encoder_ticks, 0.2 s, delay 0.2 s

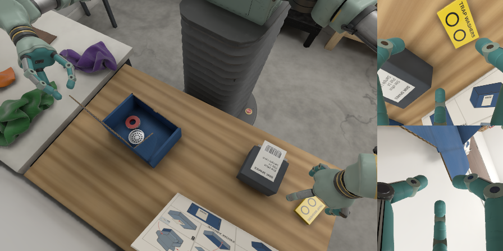R joints 70 41 -51 66 -76 76 66, 660 -171 278, 28 90 -32, -41 42 81, 40, tips 0 -28 146, 24 14 146, -24 14 146. L joints 83 75 -85 88 -125 106 57, 448 522 109, 0 -1 -100, 23 97 -1, 103, tips 0 60 147, 52 -30 147, -52 -30 146. Torso joints 327. Base. Camera 711 298 731, -33 -26 -90, -60 80 -1
2849,2512,1462,2802,1178,2918,2801,40,0,-28,146,24,14,146,-24,14,146,2992,2896,1079,3055,625,3254,2699,103,0,60,147,52,-30,147,-52,-30,146,327,0,0,2048

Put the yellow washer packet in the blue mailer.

2849,2512,1462,2802,1178,2918,2801,40,0,-28,146,24,14,146,-25,14,146,2923,2890,1080,2968,659,3159,2661,104,0,60,147,53,-30,147,-52,-30,146,327,0,0,2048
